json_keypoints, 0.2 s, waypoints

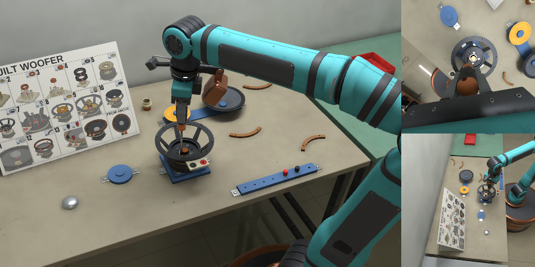R 385 278 216, 2 4 -100, 94 -34 0, 33. Camera -450 467 901, 72 -21 -66, -25 -97 3
{"arm": {"points": [383.0, 274.0, 336.1, 360.2, 287.2, 216.1, 409.7, 269.4, 216.3]}}

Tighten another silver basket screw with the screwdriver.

{"arm": {"points": [383.3, 274.0, 341.5, 364.5, 283.0, 221.3, 406.4, 272.8, 221.8]}}
